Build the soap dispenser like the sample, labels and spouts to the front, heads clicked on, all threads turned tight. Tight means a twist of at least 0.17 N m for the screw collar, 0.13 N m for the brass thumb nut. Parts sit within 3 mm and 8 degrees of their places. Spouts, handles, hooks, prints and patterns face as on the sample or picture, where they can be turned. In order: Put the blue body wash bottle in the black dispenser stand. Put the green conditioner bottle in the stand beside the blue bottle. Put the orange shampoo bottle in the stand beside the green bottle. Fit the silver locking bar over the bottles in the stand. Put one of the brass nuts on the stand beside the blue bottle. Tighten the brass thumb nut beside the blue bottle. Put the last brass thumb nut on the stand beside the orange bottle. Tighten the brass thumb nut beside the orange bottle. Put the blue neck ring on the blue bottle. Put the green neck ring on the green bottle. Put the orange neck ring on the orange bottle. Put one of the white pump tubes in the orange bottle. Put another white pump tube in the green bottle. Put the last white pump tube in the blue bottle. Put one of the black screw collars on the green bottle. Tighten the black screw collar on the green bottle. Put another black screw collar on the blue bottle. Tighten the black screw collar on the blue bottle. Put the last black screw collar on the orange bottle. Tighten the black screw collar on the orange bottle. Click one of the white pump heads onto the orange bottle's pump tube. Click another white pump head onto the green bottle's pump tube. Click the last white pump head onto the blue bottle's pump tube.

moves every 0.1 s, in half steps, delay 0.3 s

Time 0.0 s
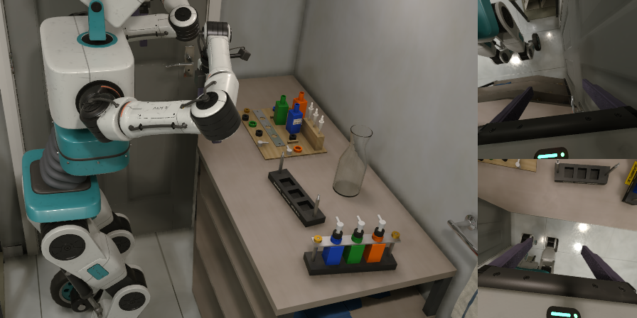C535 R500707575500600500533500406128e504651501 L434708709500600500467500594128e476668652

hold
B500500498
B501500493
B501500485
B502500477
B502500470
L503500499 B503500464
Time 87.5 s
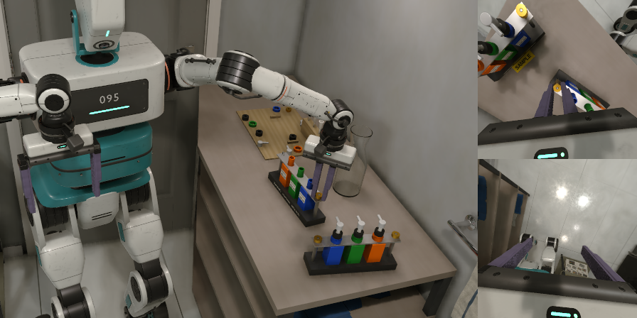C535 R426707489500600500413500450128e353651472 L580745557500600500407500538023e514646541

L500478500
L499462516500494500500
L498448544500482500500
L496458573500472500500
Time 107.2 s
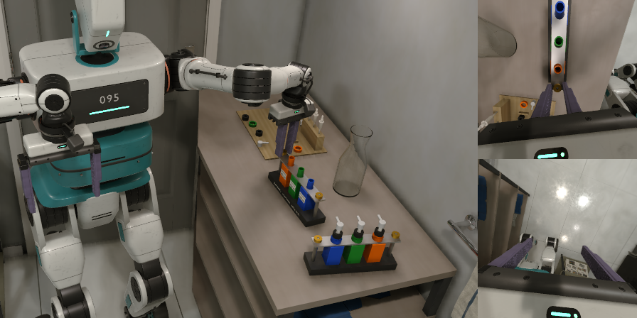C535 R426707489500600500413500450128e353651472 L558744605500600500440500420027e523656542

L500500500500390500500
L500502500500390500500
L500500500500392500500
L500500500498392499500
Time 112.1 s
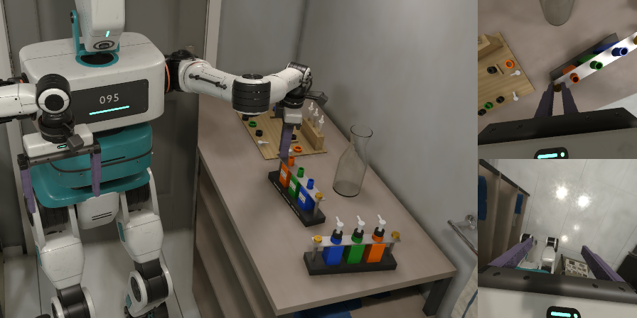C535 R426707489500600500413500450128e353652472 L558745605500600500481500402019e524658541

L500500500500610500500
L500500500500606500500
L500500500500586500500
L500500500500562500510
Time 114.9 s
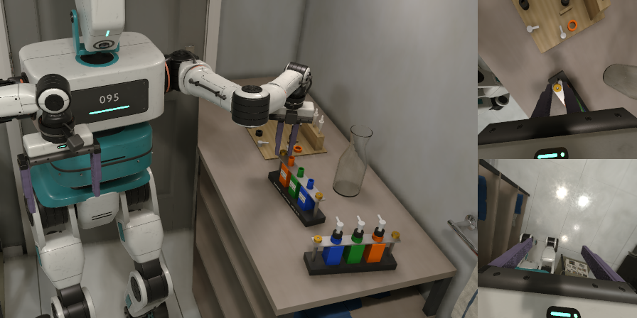C535 R426707489500600500413500450128e353651472 L558745605500600500596499529027e524668539

L500500500500390500500
L500500500500392500500
L500500500500392500500
L500500500500394500500
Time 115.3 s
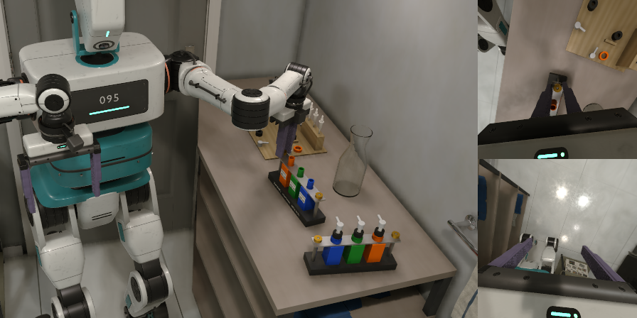C535 R426707489500600500413500450128e353652473 L558745605500600500551500586027e524670538

L500500500500414500500
L500500500500438500486
L500500500500468500500
L500500500500490500500
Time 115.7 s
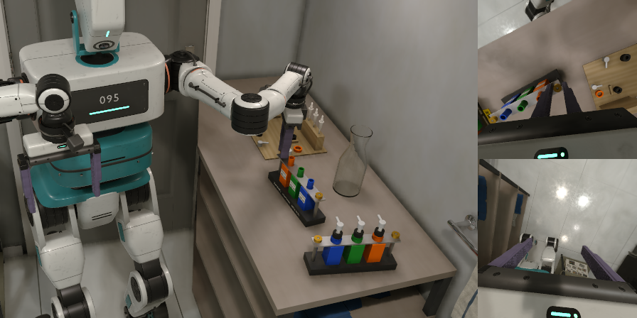C535 R426707489500600500413500450128e353652472 L558745605500600500474500597027e524672538

hold
hold
hold
hold
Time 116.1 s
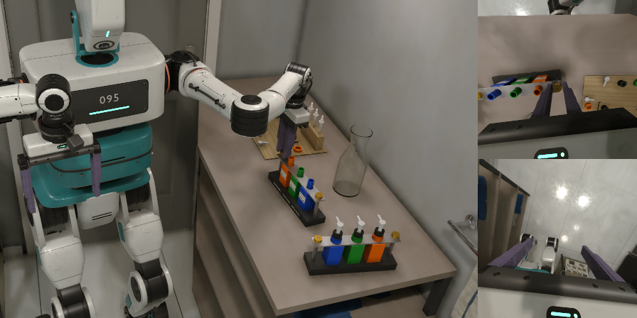C535 R426707489500600500413500450128e353652472 L558745605500600500454500589020e524673538

hold
L500500500500548500490
L500500500500594500500e499482502
L500500500500608500500
L500500500500608500500
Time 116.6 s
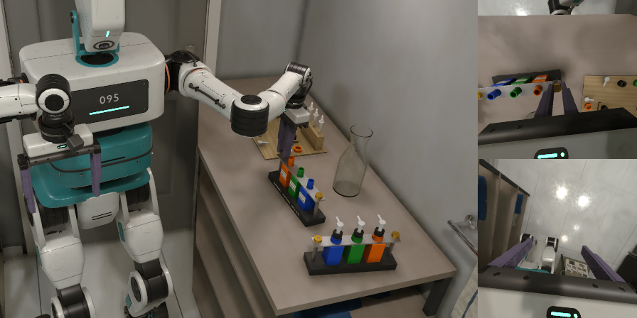C535 R426707489500600500413500450128e353652472 L558745605500600500478500598019e524673538

L500500500500608500500
L500500500500608500500
L500500500500610500500
L500500500500610500500
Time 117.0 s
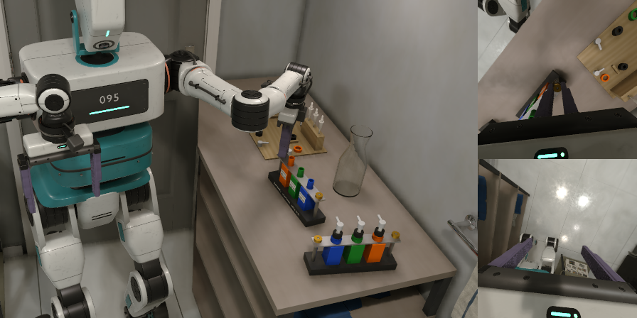C535 R426707489500600500413500450128e353651472 L558745605500600500557500582019e524669538

L500500500500608500500
L500500500500608500500
L500500500500610500500
L500502500500610500500
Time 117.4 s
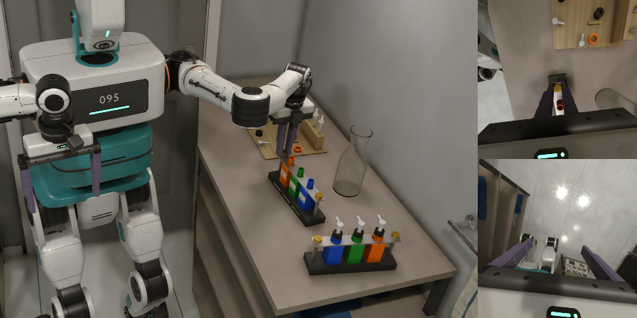C535 R426707489500600500413500450128e353651472 L558745605500600500597500523019e524667539

L500502500500610500500
L500502500500608500500
L500502500500608500500e499480504
L500502500500610500500
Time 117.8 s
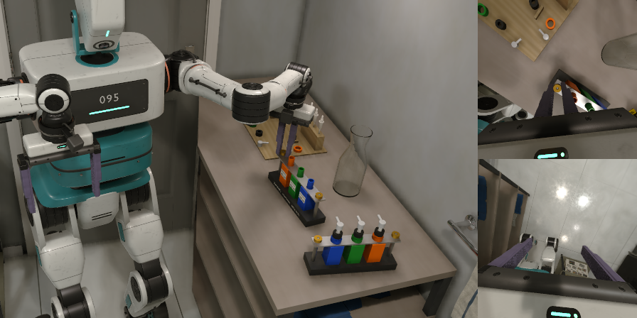C535 R426707489500600500413500450128e353651472 L558745605500600500582500443019e524665540

L500502500500610500500
L500502500500608500500
L500502500500608500500
L500502500500610500500
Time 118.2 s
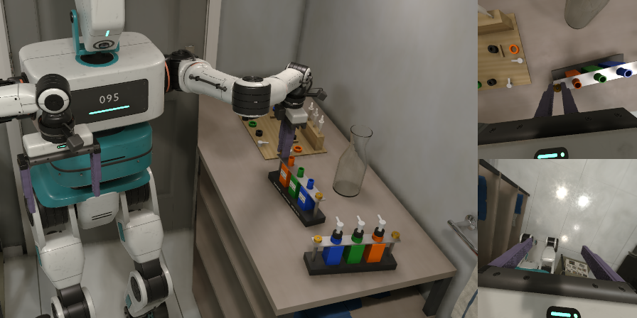C535 R426707489500600500413500450128e353651472 L558745605500600500512500401019e524661541

L500502500500610500500
L500502500500608500500
L500502500500608500500
L500502500500606500500e498472512
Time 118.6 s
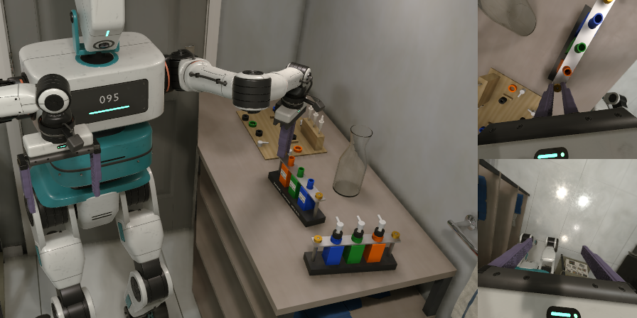C535 R426707489500600500413500450128e353651472 L558745605500600500427500432019e524657542

L500502500500586500500
L500502500500560500510
L500502500500532500508
L500502500500510500500
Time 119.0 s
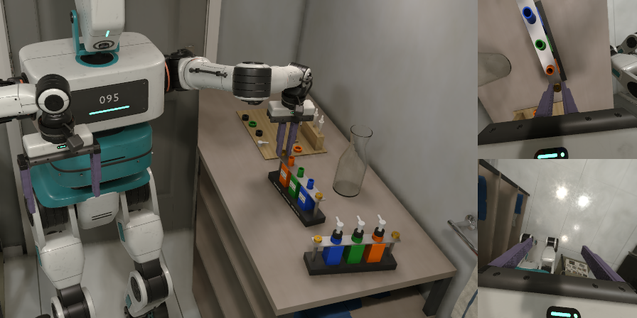C535 R426707489500600500413500450128e353652472 L558745605500600500400500496019e523652544

hold
L500500500500492500500
L500498500500454500500
L500498500500414500500
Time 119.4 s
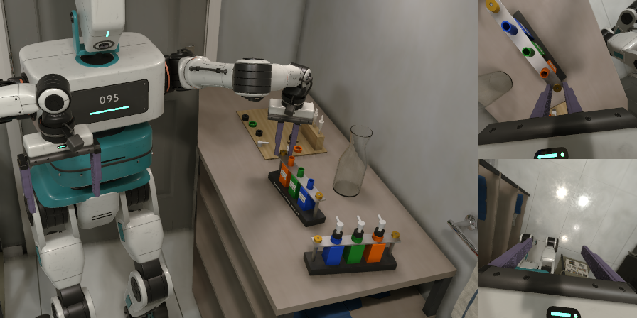C535 R426707489500600500413500450128e353652472 L558745605500600500400500505027e523651544

L500500500500398500500
L500500500500394500500
L500500500501392498500
L500500500500394500500
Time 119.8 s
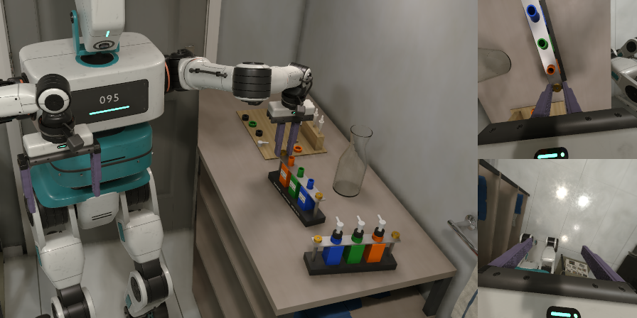C535 R426707489500600500413500450128e353652472 L558745605500600500417500444027e523654543

L500500500500394500500
L502500501500394500500
L500500500500394500500
L500500500500392500500
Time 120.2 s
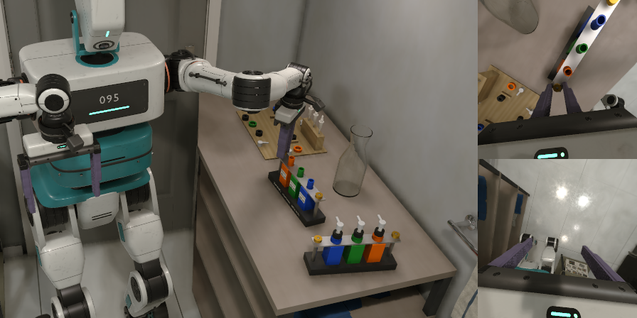C535 R426707489500600500413500450128e353652472 L558745605500600500474500403027e524659541

L500500500500392500500
L501500498500394500500
L500502500500394500500
L500502500500394500500
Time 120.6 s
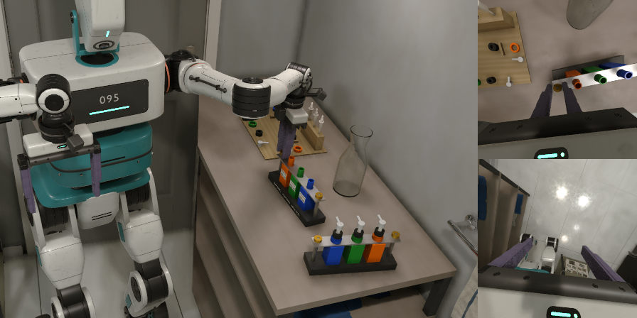C535 R426707489500600500413500450128e353652472 L558745605500600500562500421027e524663540

L500500500500394500500
L500498500500394500500
L500500500500394500500e499504497
L500500500500394500500
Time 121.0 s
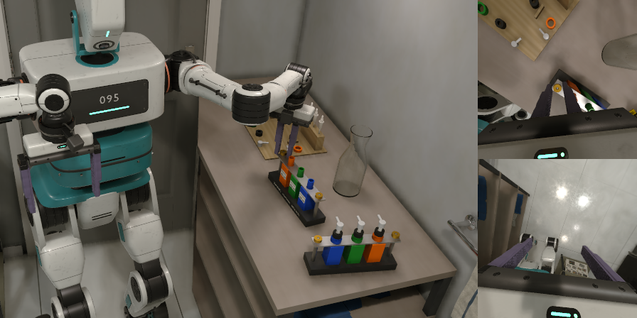C535 R426707489500600500413500450128e353652472 L558745605500600500598500481027e524667539

L500500500500392500500
L500500500500392500500
L500500500500394500500
L500500500500398500500
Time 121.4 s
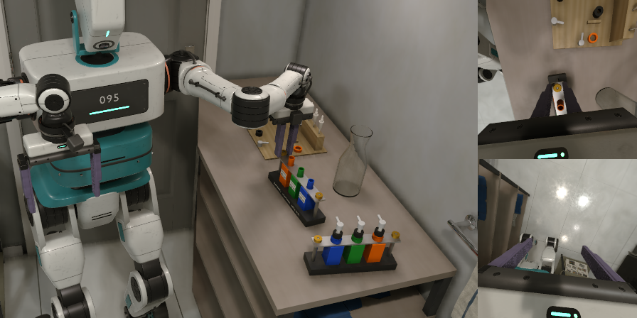C535 R426707489500600500413500450128e353652472 L558745605500600500581499559027e524668539

L500500500500416500500
L500500500498440499486
L500500500498468499500
L500500500499490502500
